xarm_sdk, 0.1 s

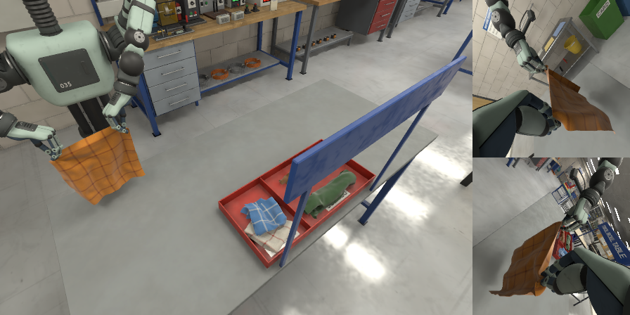R 413 -133 286, 14 -1 -99, 23 97 2, 0, tips 11 35 104, 18 43 106, 2 40 105, -11 38 102. L 413 59 286, 13 -1 -99, -27 96 -5, 0, tips 11 -37 104, 18 -39 104, 3 -37 105, -11 -38 102. Base. Camera 1115 25 770, -58 39 -72, 57 82 -1
right.set_servo_cartesian([413.2, -133.1, 286.3, 178.6, 7.8, 166.3])
right.set_gripper_position(0)
right.move_thumb(11.0, 34.8, 104.4)
right.move_index(17.8, 42.7, 105.7)
right.move_middle(1.6, 40.4, 105.5)
right.move_ring(-10.7, 38.0, 102.0)
left.set_servo_cartesian([413.1, 58.8, 286.3, -177.4, 7.3, -164.1])
left.set_gripper_position(0)
left.move_thumb(10.7, -37.3, 103.7)
left.move_index(18.3, -39.2, 104.5)
left.move_middle(2.6, -36.9, 104.7)
left.move_ring(-10.7, -38.1, 102.5)
base.move(0.0, 0.0, 0.0)

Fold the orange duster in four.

right.set_servo_cartesian([413.1, -133.0, 286.3, 178.6, 7.8, 166.3])
right.move_thumb(15.9, 62.7, 89.8)
right.move_index(16.0, 24.6, 96.7)
right.move_middle(4.2, 32.3, 100.9)
right.move_ring(-10.7, 38.3, 102.0)
left.set_servo_cartesian([413.0, 58.9, 286.4, -177.4, 7.3, -164.2])
left.move_thumb(16.1, -62.4, 90.0)
left.move_index(15.7, -23.6, 95.7)
left.move_middle(4.7, -30.3, 100.7)
left.move_ring(-10.6, -38.9, 102.4)
base.move(0.2, 0.1, 0.0)
